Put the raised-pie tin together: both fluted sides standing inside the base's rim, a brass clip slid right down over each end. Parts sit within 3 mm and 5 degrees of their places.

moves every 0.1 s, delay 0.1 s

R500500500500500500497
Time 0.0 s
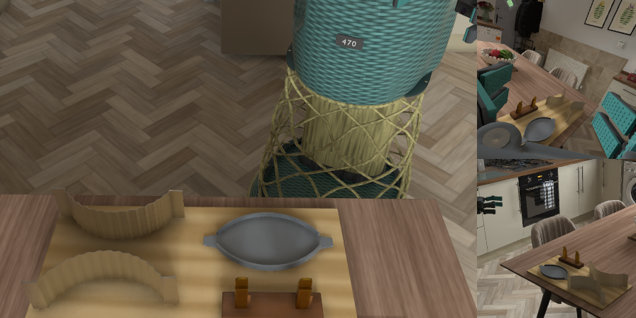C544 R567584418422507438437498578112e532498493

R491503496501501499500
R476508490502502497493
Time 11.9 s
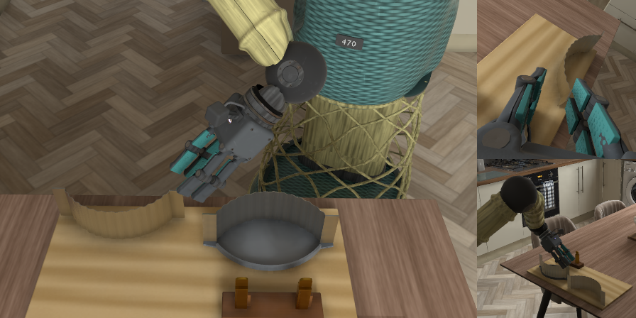C544 R475643390435573479467498594039e443538481

R456506495499494500500
R471511496499496500500
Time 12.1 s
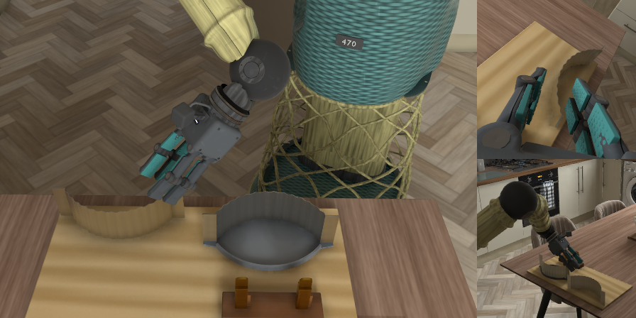C544 R464644389437574475462499592039e437540486

R486512497499497500500
R495506499
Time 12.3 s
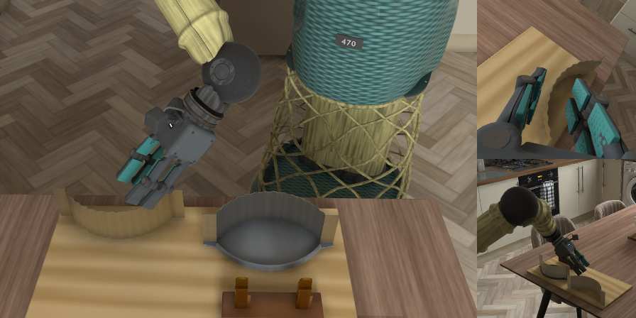C544 R459647388438574473460499591039e434542487

hold
hold
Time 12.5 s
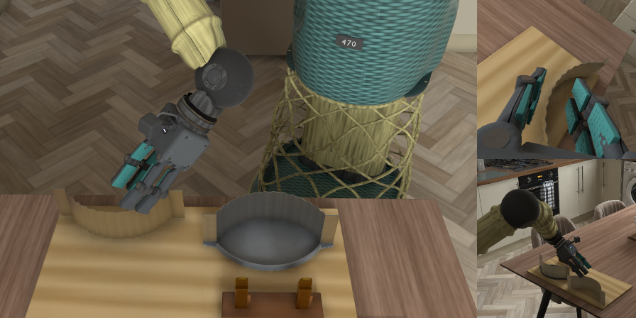C544 R458648388438574472459500591039e434542488

hold
R501508499
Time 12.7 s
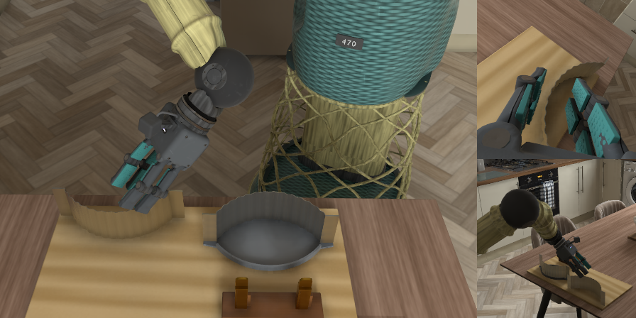C544 R458648388438574472459500591039e434542488

R501515499
R500519499501500500500
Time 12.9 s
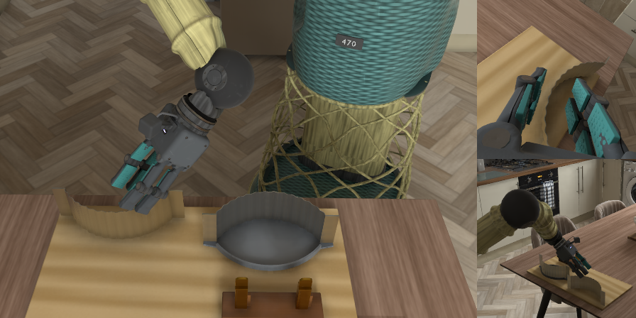C544 R458650388438574472459500591039e434544486

R501519499
R501517499
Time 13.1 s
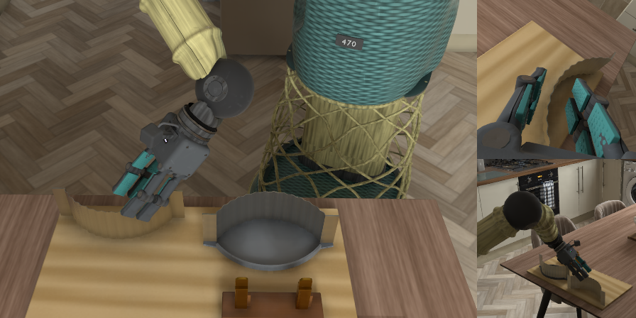C544 R458655388438574473459499591039e434546483

R501515499
R500509500
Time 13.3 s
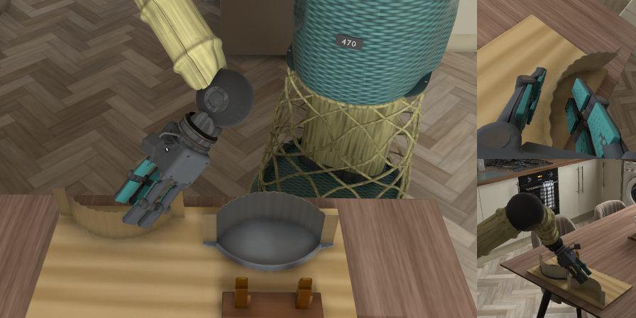C544 R458658388438574473459499591039e434547482

hold
hold
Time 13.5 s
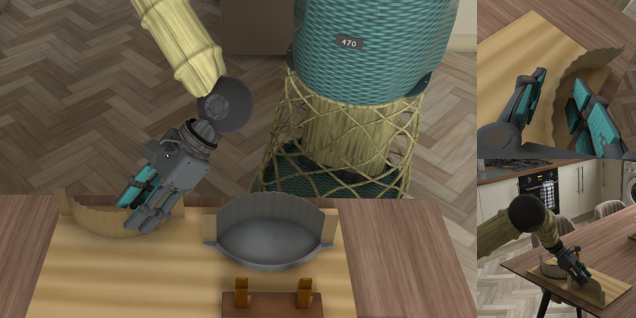C544 R458660388438574473459499591039e434548481

R501499500500500499461
hold
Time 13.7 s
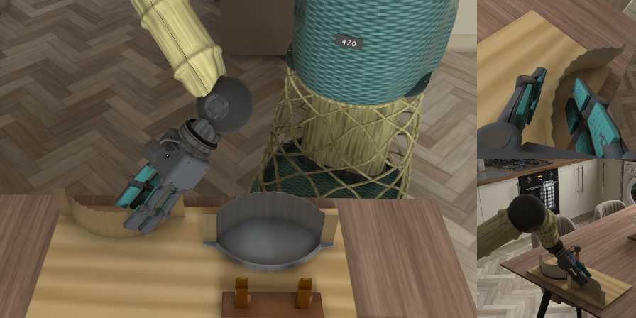C544 R458660388438574473459499591039e434548482

hold
hold
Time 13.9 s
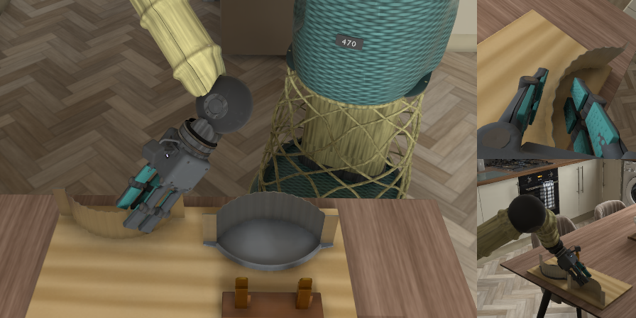C544 R458660388439574473459499591013e434548482

hold
hold
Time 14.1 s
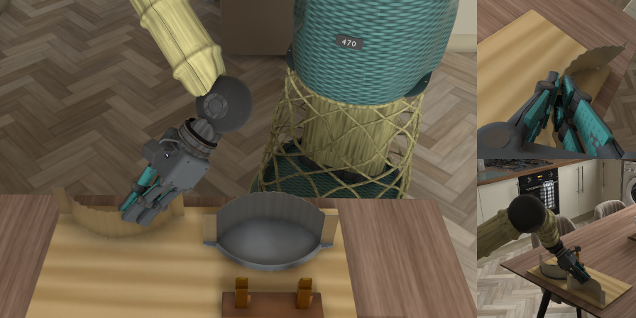C544 R458660388439574473459499591007e434548482

R500498500
R500486500
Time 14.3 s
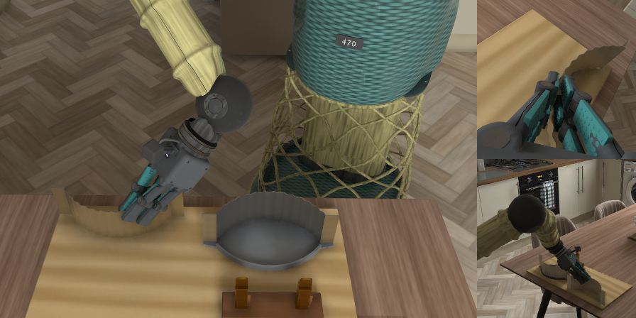C544 R458660388439574473459500591007e434548482

R501474500
R501470501
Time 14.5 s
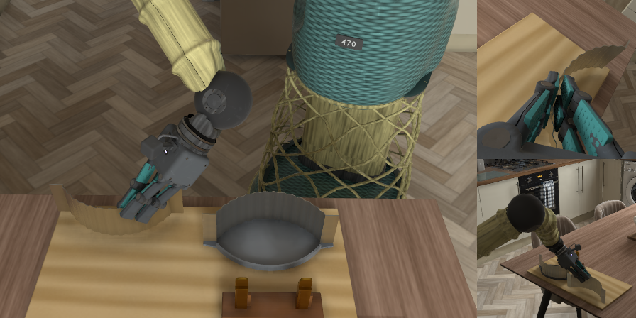C544 R458654388439575473459500591007e434545485

R501474501
R500485500
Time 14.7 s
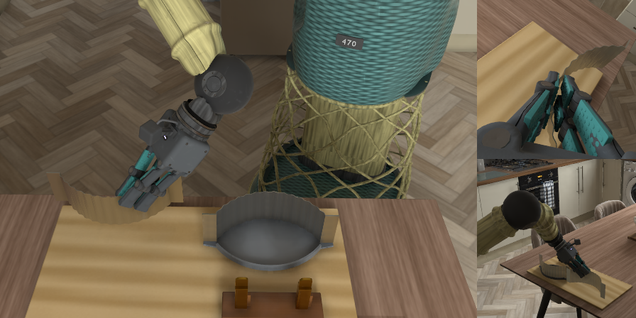C544 R459648388439575473459500591007e434542487

R500495500
hold
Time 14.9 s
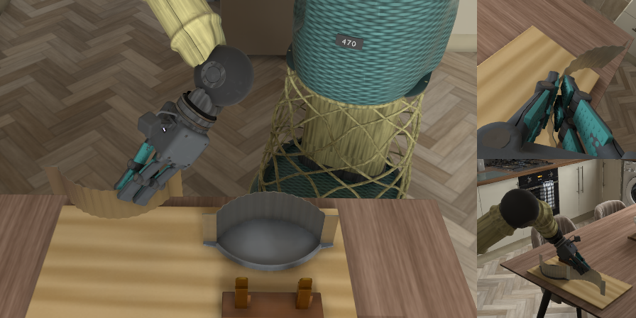C544 R459647388439575473459500591007e434542488

hold
R506486498500500501500
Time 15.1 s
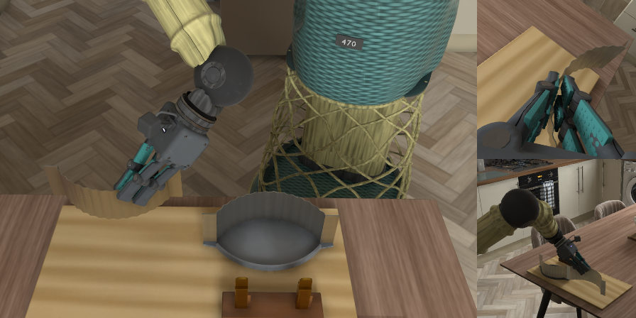C544 R458647388439575473459500591007e434542488

R514474496e508490501
R529474490
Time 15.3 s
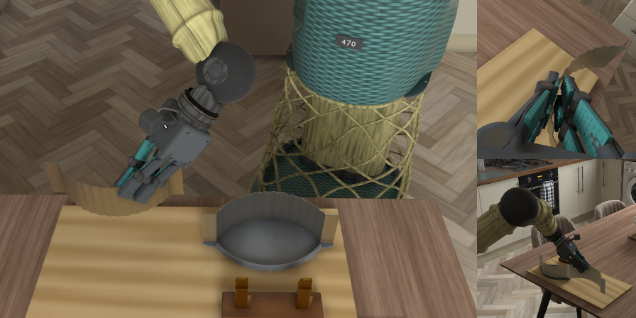C544 R461642387439574473459499591007e436540488

R540483485499501500500
R547491482
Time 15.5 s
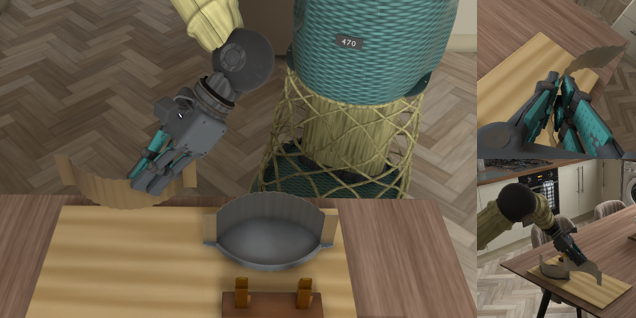C544 R470638384439574473460500591007e441537484

R549496483499500501500
R549498483
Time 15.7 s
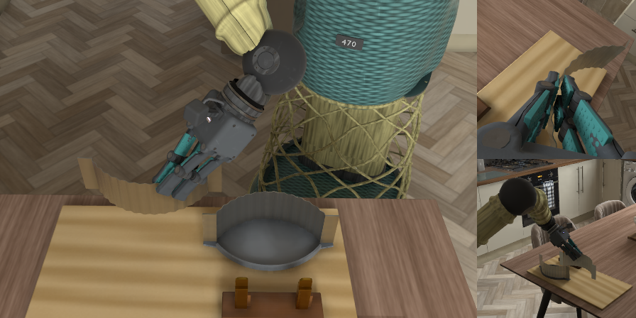C544 R480637380438574473460500592007e449536477

R549499482499499500500
R549498482
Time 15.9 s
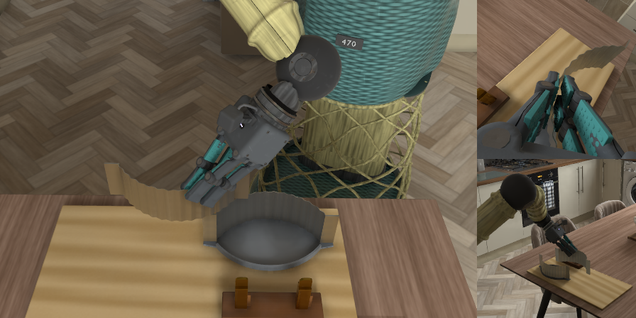C544 R491637376438573472460501591007e456535470

R549499483499500500500
R548501483
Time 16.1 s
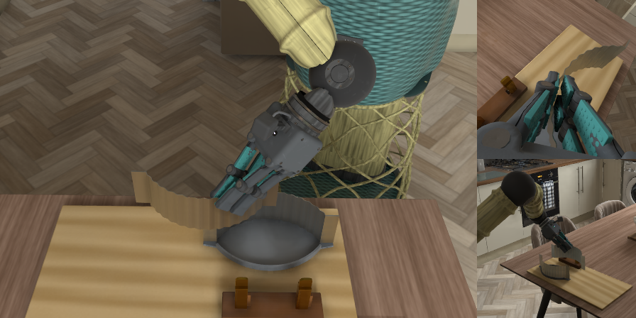C544 R502636372438573472460501592007e464536464

R548506484498500500500
R542518491e527512474
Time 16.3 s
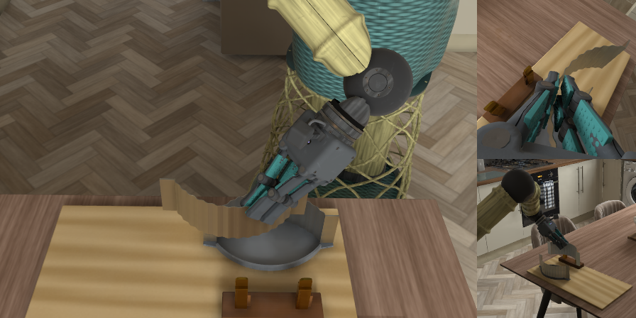C544 R513637368438573471460502592007e473537458

R534529498e521516476
R519531503
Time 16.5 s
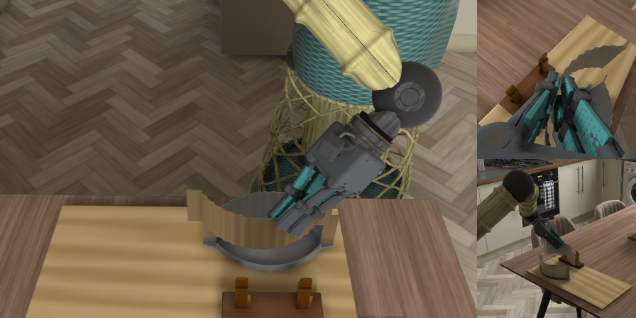C544 R520644368438573471460503592007e478540453

R507525506
R501513505
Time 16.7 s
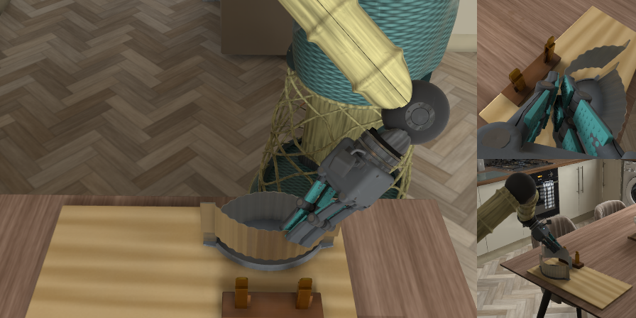C544 R522650369438572470460503591007e479543450

hold
hold
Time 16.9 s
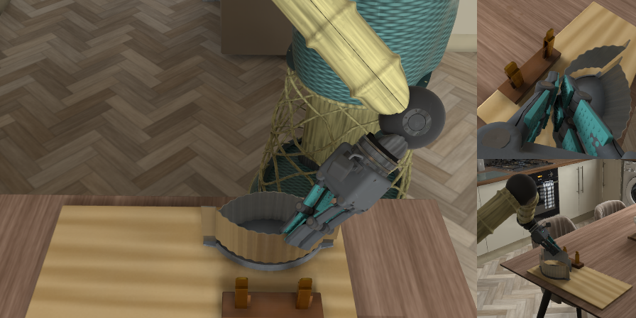C544 R522651370438573470460503591007e479543450

hold
R500505505501500499500
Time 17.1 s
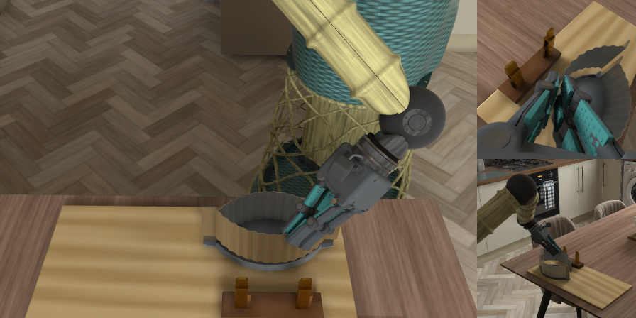C544 R522651370438573470460503591007e479543450

R500511508501500498500
R500511508
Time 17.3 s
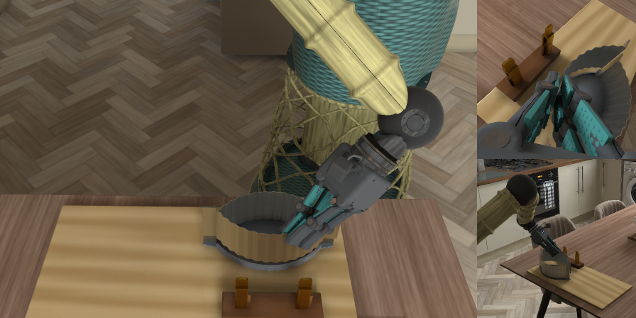C544 R522653371439574471460503591007e478544450

R501508507
R501506505
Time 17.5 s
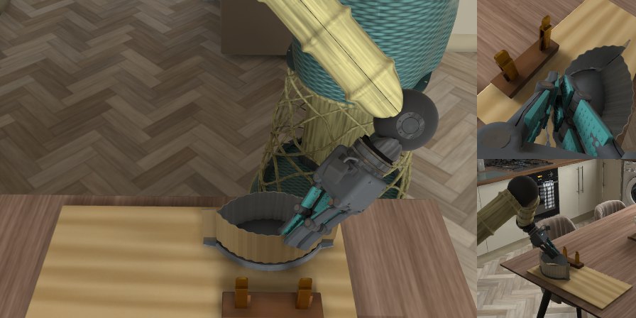C544 R522655373440574471460503591007e477545450

R500505502
R500505500
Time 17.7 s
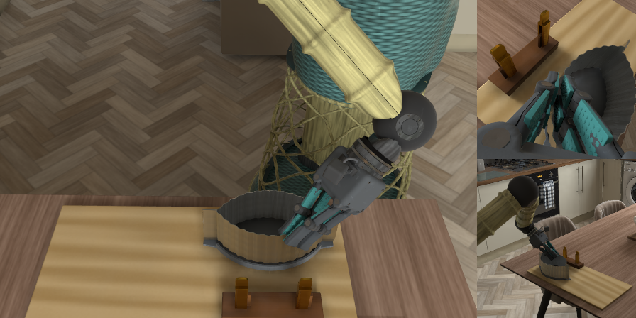C544 R522656373440574471460503591007e478545449

R500505500
R501504500
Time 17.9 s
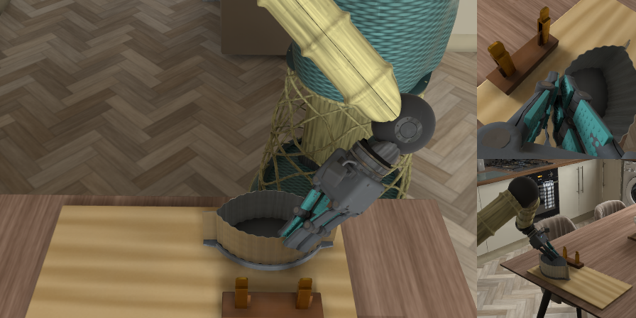C544 R522658373439574471460503591007e478546449

R501504500
hold
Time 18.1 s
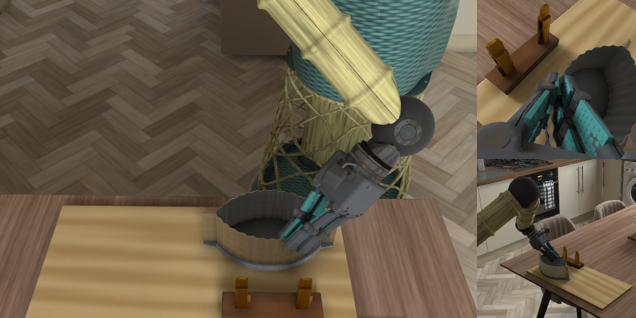C544 R522658373439574471460503591007e478546448

hold
R500501500500500499532
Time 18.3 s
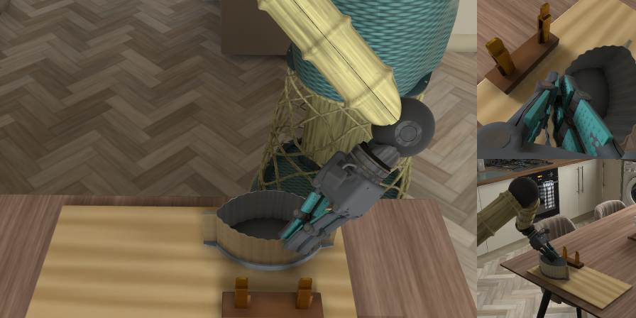C544 R522659373439574471460503591007e478546448

hold
hold
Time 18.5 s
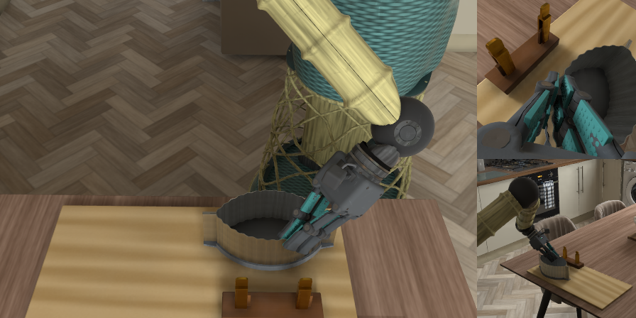C544 R522659373440574471459503591021e478546448

R500500500500500500500
R500496501
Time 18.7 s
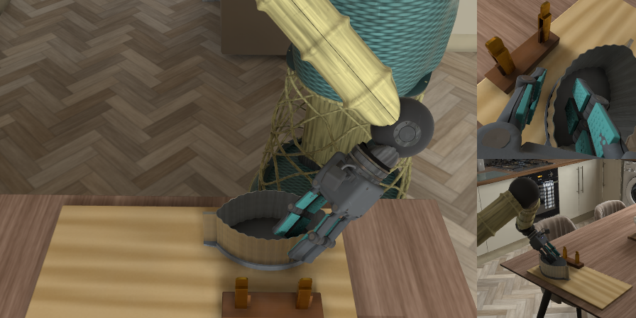C544 R522659373440574471459503591039e478546448

R499483500500498500500
R498469499501495499500
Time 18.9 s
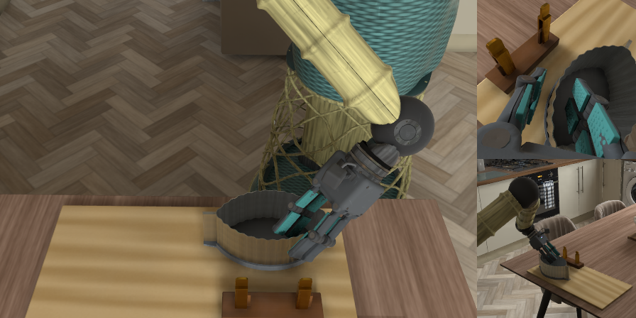C544 R522656373440574470458503591039e477545450

R496465496502485497500
R493471493504475495500
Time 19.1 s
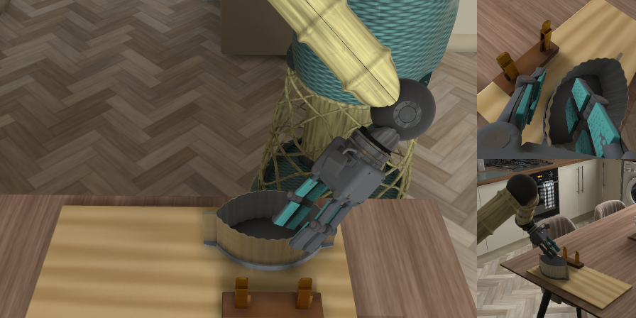C544 R522648372445576465449503586039e472541455

R490483491505471494500
R490493490506469494500
